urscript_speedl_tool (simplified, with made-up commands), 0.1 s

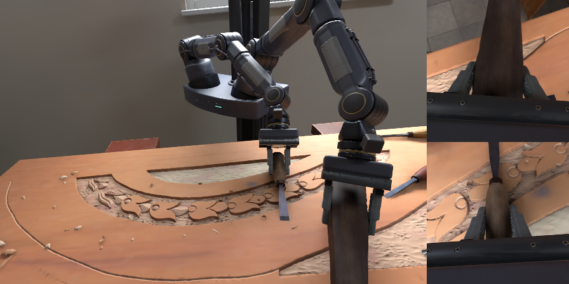R 154 433 561, -10 71 -70, -99 0 14, 34. L 224 381 320, -24 80 -55, -92 0 40, 65. Camera 1252, -4 50 87, 100 8 0

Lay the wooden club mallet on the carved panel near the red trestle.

right: speedl(in_tool([0.000, 0.000, 0.000, 0.00, 0.00, 0.00]), a=5)
right: rq_move(255)
left: speedl(in_tool([0.123, 0.163, 0.061, -0.23, 0.02, 0.34]), a=5)
left: rq_move(128)
